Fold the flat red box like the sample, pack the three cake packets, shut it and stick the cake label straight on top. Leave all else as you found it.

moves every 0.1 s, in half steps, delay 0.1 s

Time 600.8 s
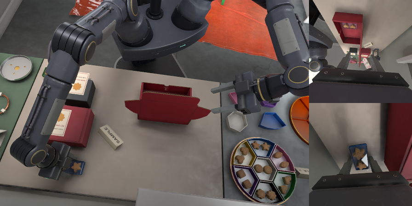C564 R435702279520598496522500598050e453611346 L555642322430571507490500400061e593597396

hold
R502498502500500500497
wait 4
R501498504
hold
hold
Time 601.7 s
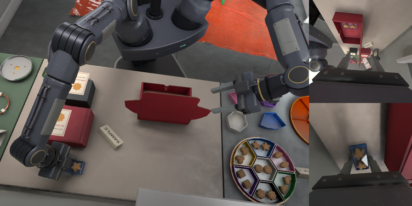C564 R435703280521598495522500597049e453610347 L555642322430571507490500400061e593597396

hold
R497464505 L530512514500494500500
R494428511 L560526525500488500500
R502404521498508502500e515438524 L577532531500484500500
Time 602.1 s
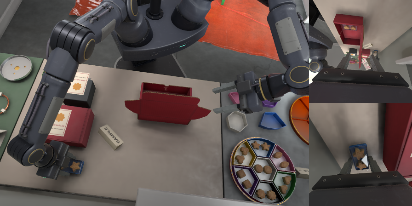C564 R434693281520598495523500597049e453606349 L563646325429571503496500400061e598595400

R514398530500518500500 L579536531500486500500
R526400540500528500500 L579536531500486500500
R532412552500536500500 L579538531500486500500
R542442570500538500500 L578534529498486500500
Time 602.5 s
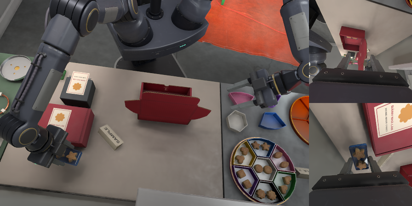C564 R439675288519598491541501591049e458587360 L578653330429570496506500400061e608592408

R549476588500538500500 L568530527500486498500
R552502593500538500500 L537516516
R551514597502540498500 L513506507500498500500
R552520599502540498500
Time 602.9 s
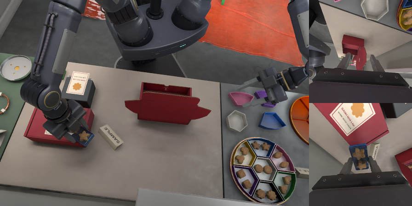C564 R450674308515598486566501575049e462571377 L587658334430571492512500401061e612592411

R551522597502538500500
R551522597500538500500
R551520597500538498500e506472560
R552520599502540498500e506476560
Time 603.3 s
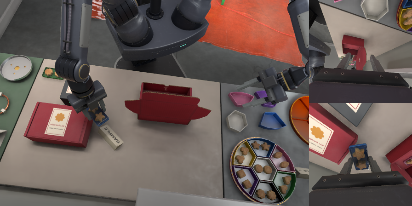C564 R461679328511598481585501553049e463564392 L587658334430571492512500401061e612592411

R553520597502540500500e505482554
R558520594500540500500e504486550
R566516586500540500500e512488539
R582508556502538498500e549490519
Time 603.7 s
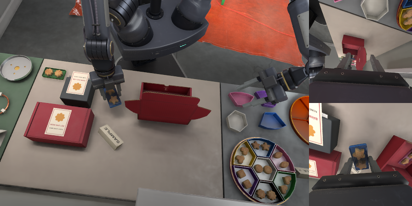C564 R473683348505598479596501526049e464560403 L587658334430571492512500401061e612592411

R599498527502540498500e593492506
R606492500500540500500e616498504
R607488486500538500500e615506506
R610488481500528498500e605512506
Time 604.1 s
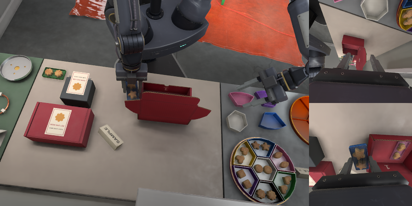C564 R495682349498598479600501497049e487560404 L587658334430571492512500401061e612592411

R608496482500516498500
R589530484
R564562489
R532576495
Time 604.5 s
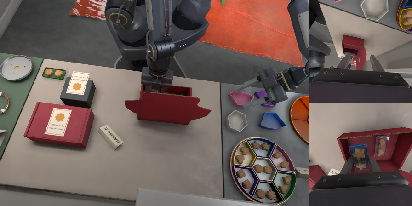C564 R514688346496598479599501490049e506566400 L587658334430571492512500401061e612592411

R511572498
R500556500
R500534502500500498510
R500516502
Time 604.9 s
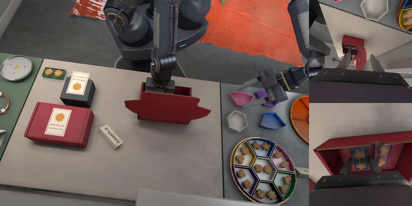C564 R515701346497598479600501490049e512572390 L587658334430571492512500401061e612592411

hold
hold
hold
hold
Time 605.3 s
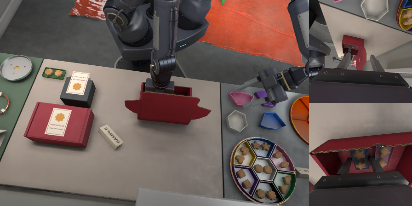C564 R515702346498598479600500490059e512572389 L587658334430571492512500401061e612592411

R500494502
R499470506
R500444510
R499426512
R500424510
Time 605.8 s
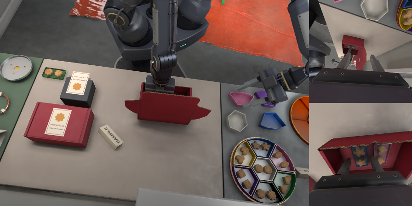C564 R515691347498598479600500490059e507567399 L587658334430571492512500401061e612592411

R502428498
R503440486
R503466488
R501488496
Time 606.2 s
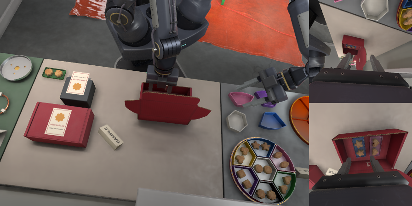C564 R516679346498598480600500490059e502562407 L587658334430571492512500401061e612592411

hold
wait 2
R498500502
R496500501
hold
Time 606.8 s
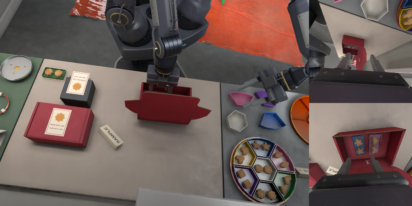C564 R516679345498598480600500490059e502562407 L587658334430571492512500401061e612592411

hold
hold
B500503497
B500510488
B500520475
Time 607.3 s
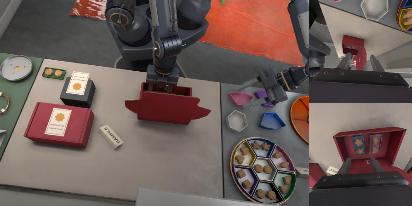C564 R516679346498598480599500489059e502562408 L587658333430571492511500401061e613592411

B501531461
B502541449
B503549440
B503554434
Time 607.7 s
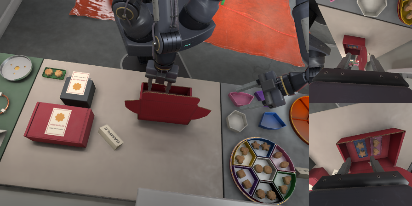C564 R515679352495598480597500477059e511562416 L584658331429571501498500400061e621592403

R500500500 B504559427
B504561424
B504559427
B504558427
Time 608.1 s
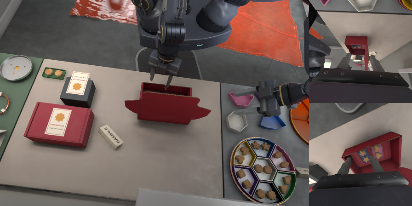C564 R517679362491598482590500456059e527563426 L580658327431571517477500403061e631592389

B503553434
B503548441
B502540451
B501530462
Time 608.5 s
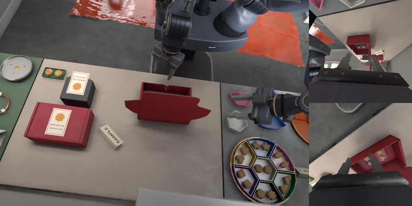C564 R520679371487598484580500440059e541563431 L575658324436571530458500409061e637592376

B500520475
B500510488
hold
hold
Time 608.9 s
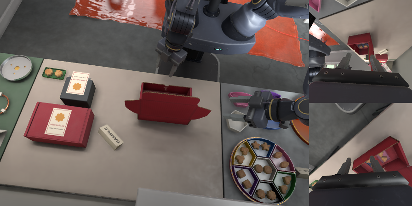C564 R522679374486598485576500435059e545563432 L574658323438571534453500412061e638592373

hold
hold
R460494504500510500500 L482472499500486500500
R420492506500520500500 L462444497500470500500
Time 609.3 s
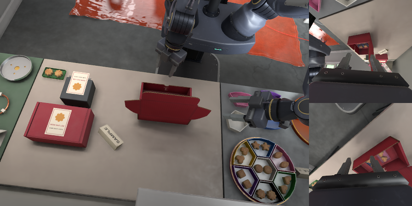C564 R521679374486598485576501434059e543562432 L573657323437571533454500411061e638590374

R400490510500524500500 L448428496500466500500
R393488508500524500500 L444430495500464500500
R395488507500522500500 L442456501500464500500
R395488507498524501516 L442480503498466501500
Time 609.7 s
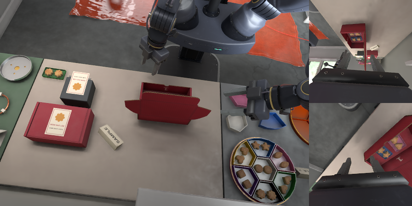C564 R499677375484598488563500422059e534563429 L562643322431571516478500402061e635581382

R395488507498524501500 L465496504498480501500
R395490507500524500500
R396490507501524502500 L500498500
R395492507501524502500 L501498502500500500500
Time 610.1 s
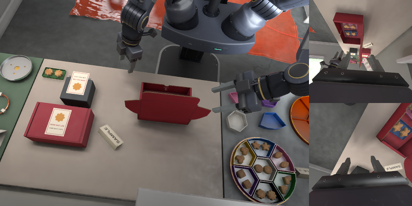C564 R476675376482598490548500412075e524565424 L556643322429571506491500400061e634579384

R393494508498524501500
R395496507498522501500
R395500507501524502500
R396506507501524502500
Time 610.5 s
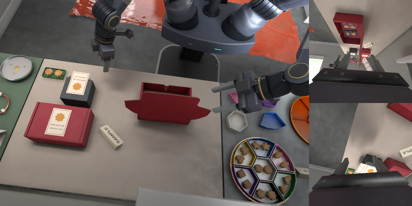C564 R453674378481598494532500405075e514570418 L555642322430571506491500400061e634579384

R394510506498524501500e448546453
R393512508498524501500e443552457
R398514506500522500500
R399516508500522500500
